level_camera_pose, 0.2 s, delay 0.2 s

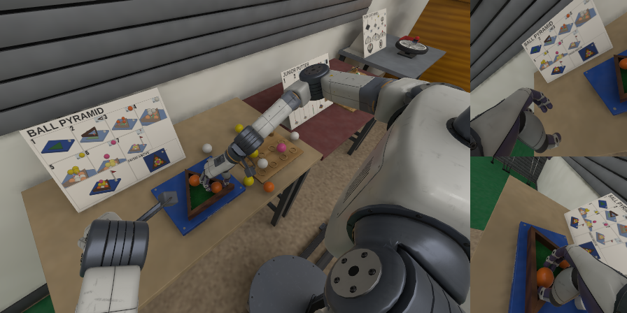R -30 644 442, 0 100 0, -98 0 -20, 37, tips 14 20 125, 24 72 125, 6 72 125, -10 43 56, -22 42 51. L -216 498 180, 0 100 0, 80 0 -60, 50, tips 15 -14 124, 23 -79 125, 6 -79 125, -10 -40 66, -21 -39 60. Base. Camera 691, 4 74 67, 100 -6 0
R492661361500600500402500480037t500500500i500500500m500500500r500500500l500500500 L446625295500600500580500440050t500500500i500500500m500500500r500500500l500500500 B500500500

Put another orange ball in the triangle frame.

R493661361500600500402500480048t500494500i500506500m500506500r500498504l500499502 Lt500501500i499499500m499500500r500501500
